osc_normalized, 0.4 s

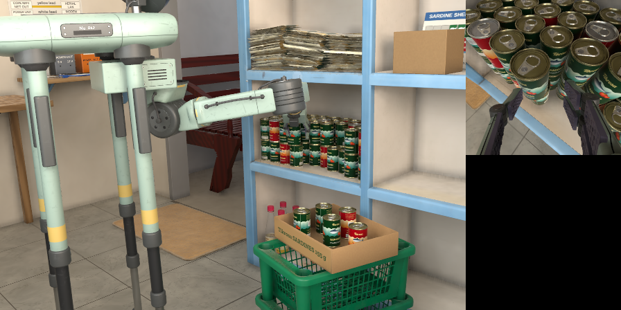R 802 201 616, 44 55 -71, 79 -62 0, 62. Base. Camera -229 -1435 984, 41 88 -23, 90 -43 -5

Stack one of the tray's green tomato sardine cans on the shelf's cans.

[0.049, 0.015, 0.001, 0.000, 0.000, 0.000, -0.04, 0.000, 0.000, 0.000]
